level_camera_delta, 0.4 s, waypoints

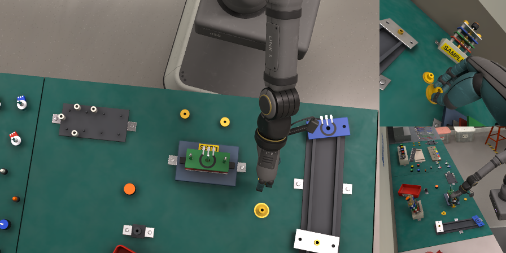R 157 1273 157, 6 99 -9, -27 -8 -96, 8, tips 12 29 104, 18 48 106, 3 51 105. Base. Camera 1344, -1 98 21, 100 1 0

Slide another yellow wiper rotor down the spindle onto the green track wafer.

R384407534500501501492t502508498i499493497m500499499
